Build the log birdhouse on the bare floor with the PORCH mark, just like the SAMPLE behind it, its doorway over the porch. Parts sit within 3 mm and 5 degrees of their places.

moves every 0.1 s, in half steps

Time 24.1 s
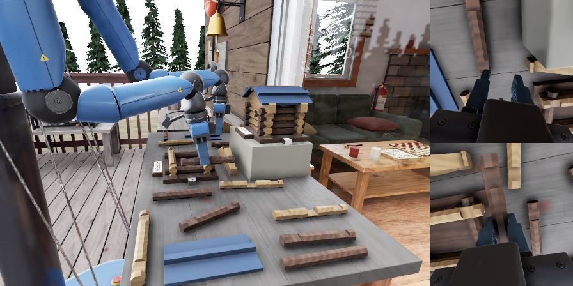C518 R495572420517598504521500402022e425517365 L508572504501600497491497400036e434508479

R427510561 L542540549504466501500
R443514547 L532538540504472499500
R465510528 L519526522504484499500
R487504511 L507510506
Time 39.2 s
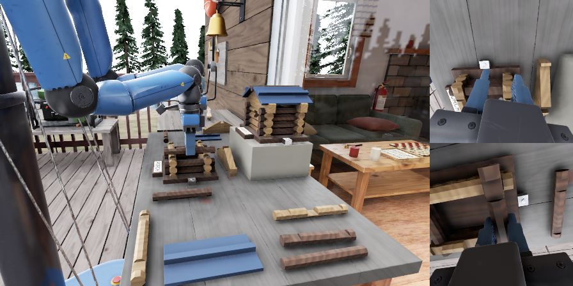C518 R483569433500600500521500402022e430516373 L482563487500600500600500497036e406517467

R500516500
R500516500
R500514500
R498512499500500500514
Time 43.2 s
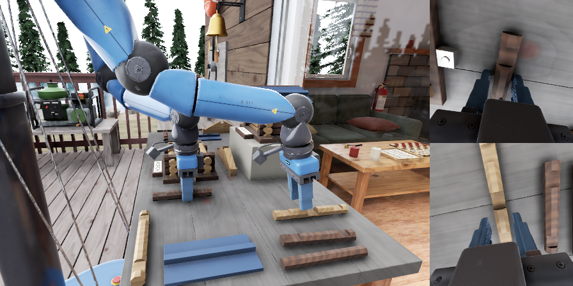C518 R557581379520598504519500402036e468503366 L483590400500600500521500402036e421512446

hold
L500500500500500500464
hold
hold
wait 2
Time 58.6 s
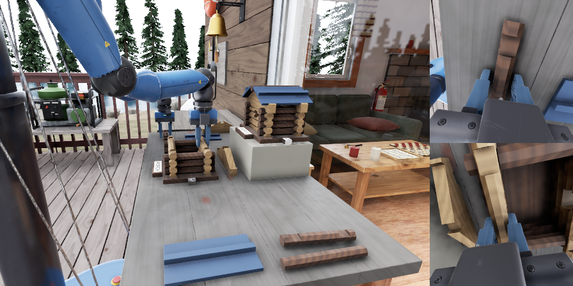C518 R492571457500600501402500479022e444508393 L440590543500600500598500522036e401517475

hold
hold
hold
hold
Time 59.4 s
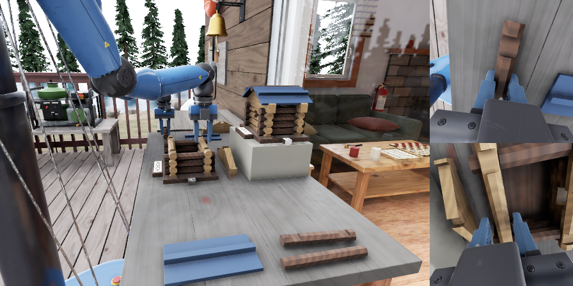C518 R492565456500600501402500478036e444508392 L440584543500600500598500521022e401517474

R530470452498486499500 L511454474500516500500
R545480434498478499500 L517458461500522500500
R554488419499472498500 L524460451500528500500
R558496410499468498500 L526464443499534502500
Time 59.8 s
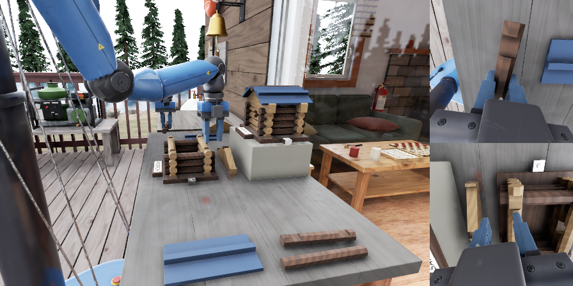C518 R501562443501600500407501464036e445510386 L444576535500600501600500505022e399518469

R561502407497464497500 L528466437498538501500
R561508407495460496500 L531470432498540499500
R563512409495458495500 L534470429498544499500
R563516408497456495500 L534472424498546499500
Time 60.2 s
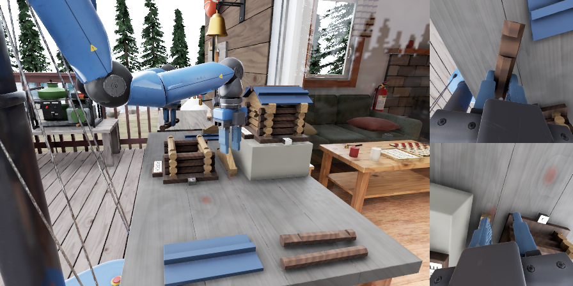C518 R517564420504600498424502435036e447511379 L451568519500600501595500470022e395518464

R561520407497454495500 L537476421498546499500
R561520409496454493500 L537478419500548500500
R560522411496454493500 L537478419500548500500
R561522409496454493500 L537482419498548499500
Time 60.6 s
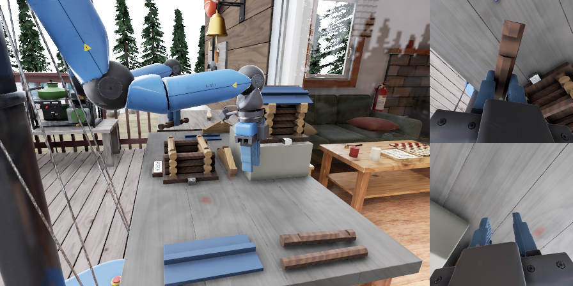C518 R528568402508600499448503415036e450511372 L459563503500600501581501442022e391518462

R563522409496454493500 L538484421498548499500
R562524411495454495500 L538488423498548499500
R562524411495456495500 L537490425498546499500
R562524411498460493500 L534494429498542499500
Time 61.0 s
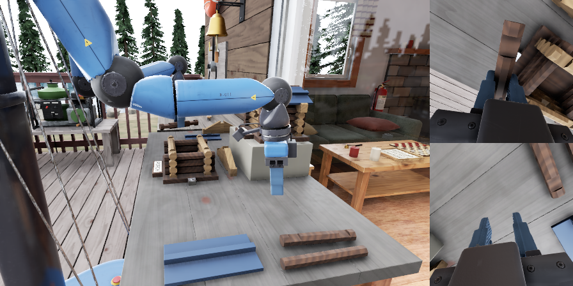C518 R544574380513599500484502401036e456509367 L468560484500600501552501414022e391518463

R562524413498462493500 L533498432498540499500
R559522415497466495500 L529504440498536499500
R555520422497472495500 L525508449498532499500
R547518434497476495500 L520512458500526500500
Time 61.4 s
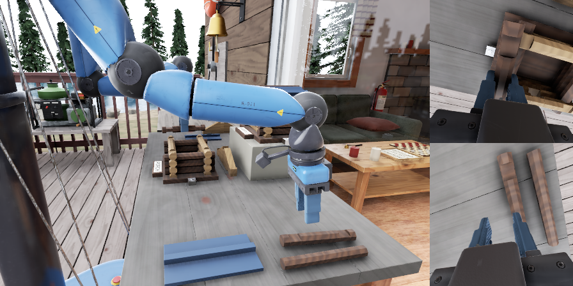C518 R556579362516599502508501400036e467504361 L473562471500600500527500404022e395518465

R535514449497482497500 L515514467500520500500
R518506472499490498500 L509508484
hold
hold
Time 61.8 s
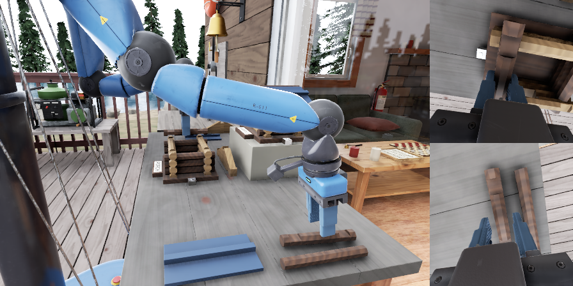C518 R560581356517598503514500401036e473500358 L475563468500600500521500402022e396518465

hold
hold
L501500498
R502506501 L501504498
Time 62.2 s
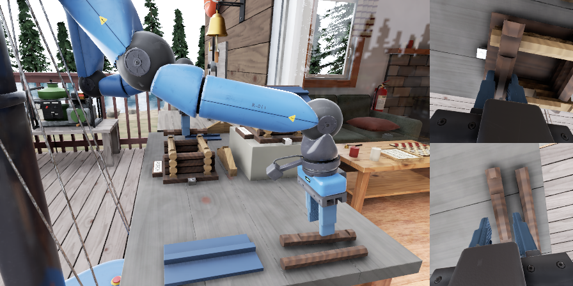C518 R560581357518598502514500401036e473500358 L475563468500600500521500402022e396518465

R500518500 L499510498
R499526502 L498516499
R499530502 L498516499
R500528500500500500500 L500514500
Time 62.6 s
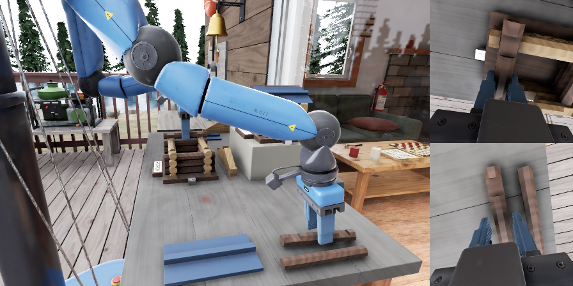C518 R560587357517598502514500401036e476498358 L475566468500600500521500402022e396518465

R498522499 L500512500
R500512500 L500510500
hold
R500500500
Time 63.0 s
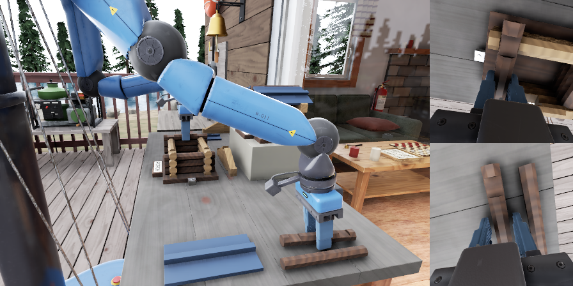C518 R560590357517598502514500401036e478496358 L475568468500600500521500402022e395518465

R500500500500500500464 L500500500500500500514
hold
hold
hold
hold
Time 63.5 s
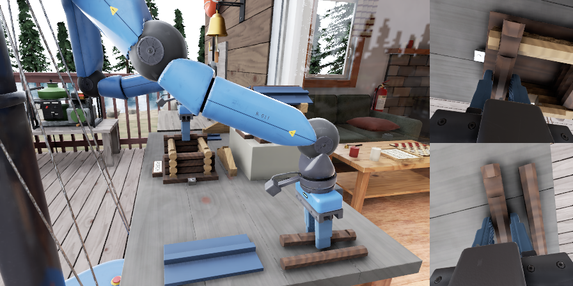C518 R560590357517598502514500401029e478496358 L475568468500600500521500402029e395518465

hold
R500496500 L500496500
R500476500 L498478499
R497458503 L501460504
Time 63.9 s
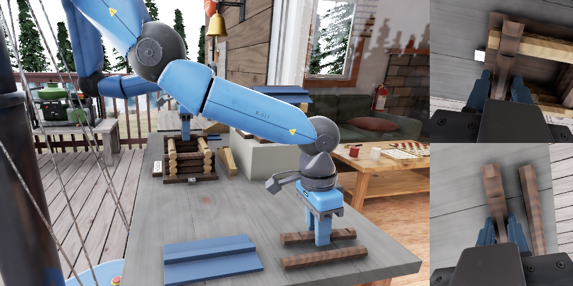C518 R560587357517598502514500401022e476497358 L475566468500600500521500402036e395518465

R480450519 L507462527501500498500
R460450539 L515472552502500494500
R443454557499498502500 L521480574503500490500
R432456566 L525488590503500490500
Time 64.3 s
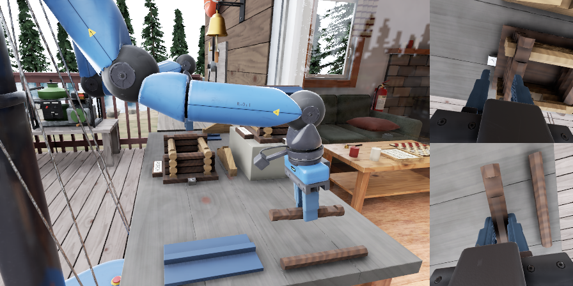C518 R552577364517598502515500401022e463506361 L478559478504600501521500402036e398518465

R426460573500498500500 L530496602503500488500
R425466577 L533500607504500487500
R422470578 L534502609505500483500
R422474578501498502500 L534506609505500483500
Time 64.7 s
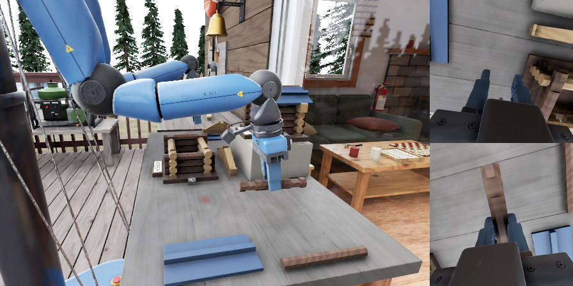C518 R536569381518598502516499401022e447513365 L485559501515599503521500402036e404517468

R422476578501496502500 L534508607505500483500
R420478577 L534510609505500483500
R420480577500498500500 L534512609505500483500
R422482580500496500500 L534512609505500481500
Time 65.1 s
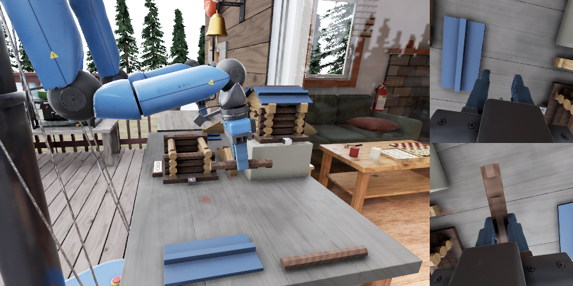C518 R519563397518598503517500402022e435516366 L492561525527596505521499402036e412516476

R422484580 L534512607505500481500
R420486579 L533512607505500483500
R420490579501498502500 L533514607504500485500
R422494580 L534514607504500485500
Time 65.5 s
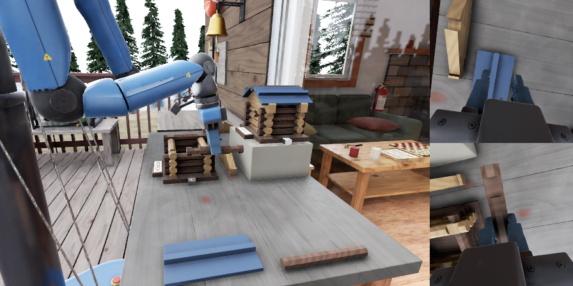C518 R501560415517598503519500402022e428517366 L499564549539592508521500402036e420511488

R425502577500498500500 L532514600504500487500
R428506571500496500500 L530512593503500488500
R440512558 L524510579503500490500
R454514545 L518506561502500492500
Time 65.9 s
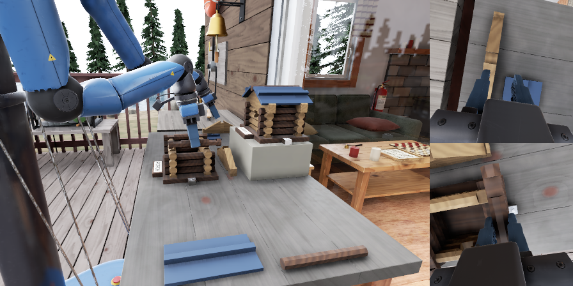C518 R488561428518598503521499402022e425517367 L505567567546588509520500402036e428503503

R474510526 L510502532504498495500
L504500507
L501500498
L501498498500500500500
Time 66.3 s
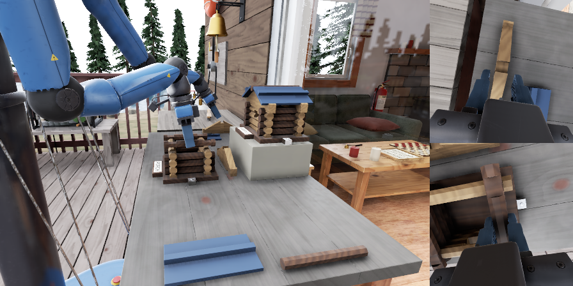C518 R483563433517598503521500402022e425517368 L507568573549587511521500402036e429501506

R500500500 L500502500
R499508502 L500516500
R498514501 L500530500
R498516499 L500538500
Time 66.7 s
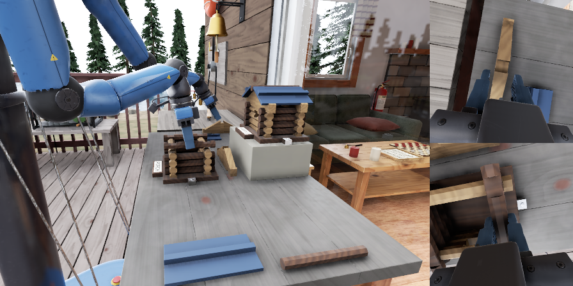C518 R483564433517598503521500402022e425517368 L507571573549587511521500402036e430500507

R500516500 L501538498
R500514500 L499532498
R500512500500500500514 L500522500500500500464
hold
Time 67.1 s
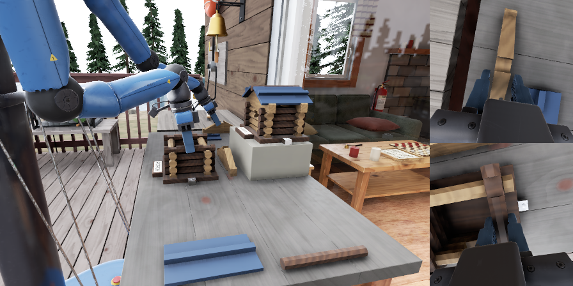C518 R483567433517598503521500402022e425517367 L507578573549587511521500402036e432497509

L498502499
hold
L500500500
hold
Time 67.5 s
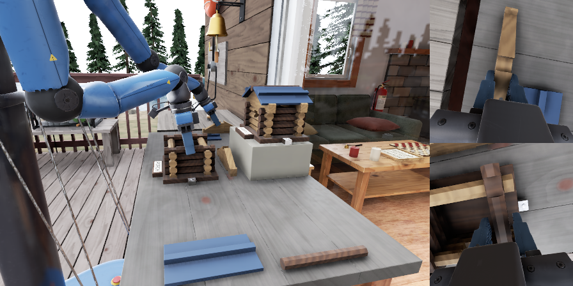C518 R483568433517598503521499402036e425517367 L507579573549587510521500402023e432497509

R500496500 L500496500
R500478500 L502478501
R503460497 L501456498500502500500
R516460480 L491448481502506501500
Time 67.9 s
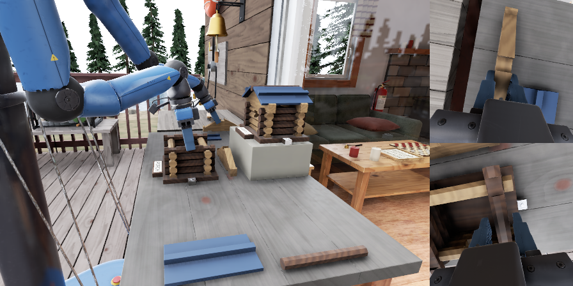C518 R483563433517598503521499402036e425517368 L507574573549587510520500402022e431499508

R530470461 L480448461502512501500
R545482444 L472452442504516501500
R556492433 L467454431504522501500
R563502422500500500500 L464458419503526503500
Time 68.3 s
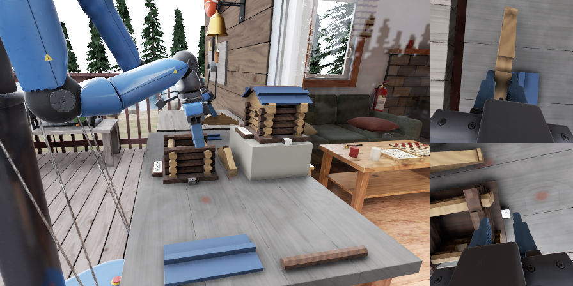C518 R493559421517599503521500402036e426517366 L501564562549587507509503400022e422508496

R569508417 L463460411503530503500
R569512415 L462462404503534503500
R569516415 L462464398503536503500
R569520415 L463468394504538501500
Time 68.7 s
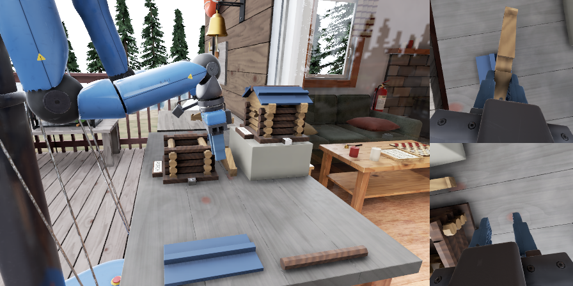C518 R506561405516599504521500402036e428517364 L494556544547588500488506401022e412514483

R571522416 L466472393504542501500
R571524416 L470474390504544501500
R571526416 L478476386502548499500
R571528418 L487480384501550498500
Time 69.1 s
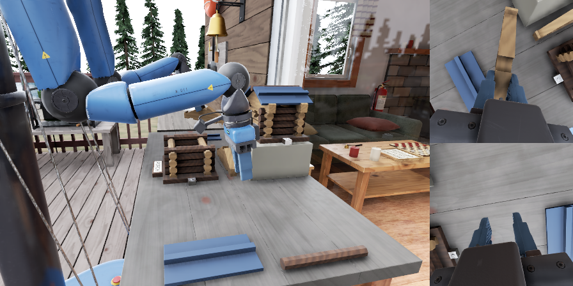C518 R523567384516599504521500402036e436516364 L486549517544589487454510412022e404517472

R571528418 L493484384501552496500
R569528417 L500488382499554496500
R569528417 L506490381497554495500
R571528418 L510494382498554493500
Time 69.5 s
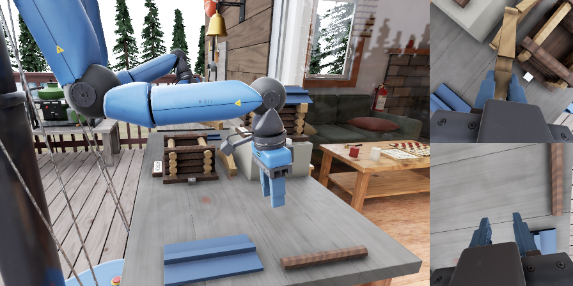C518 R537573368516599504521500402036e449513361 L486546495539588473427511433022e400518467

R570528420 L512500383498552493500
R565526425 L513508385497548495500
R559524431 L514512392497542497500
R549520443 L512512412497536497500
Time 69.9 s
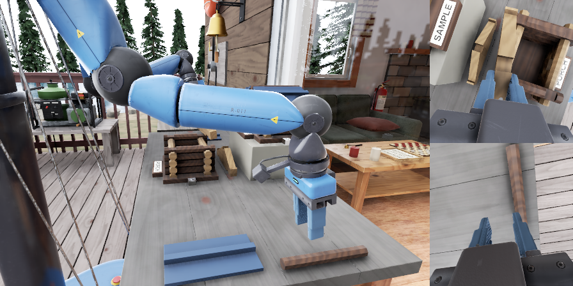C518 R553579350516599504521500402036e465505355 L489547467528586458407514467022e400518466

R538516454 L508512434499528496500
R521508477 L504508464499516498500
L501502488
hold
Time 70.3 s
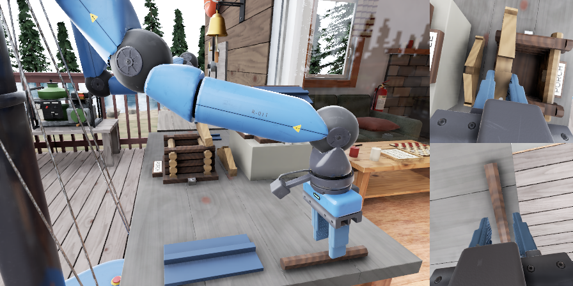C518 R558582343517599504521500402036e472500352 L490549458523586454403515480022e401518466

R498498501
hold
hold
L500508500
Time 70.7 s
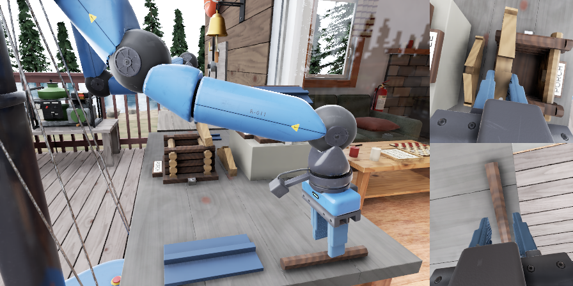C518 R558582343517598503521500402036e472500352 L490549458524585454403515479022e401518466

L498514501
L498514501
L498512501
L496510499
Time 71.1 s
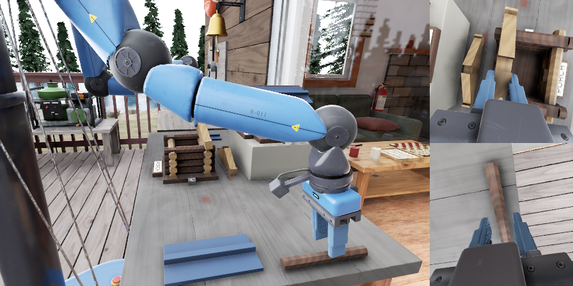C518 R558582343517598503521500402036e472500352 L490552459523585454403515479022e400518466

L496506499
L498504499498498506500
L502504501496498513500
L508502502495500519500
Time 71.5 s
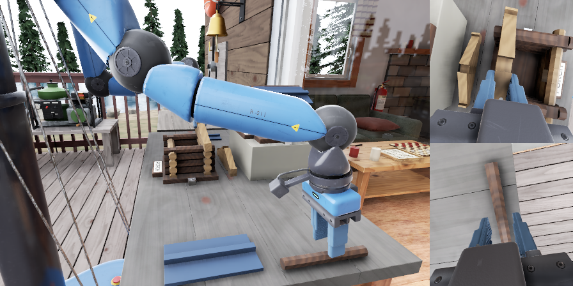C518 R558582343517598503521500402036e472500352 L490554459520586453403511478022e402517466

L512502503496500522514
L508502502498500514500
hold
hold
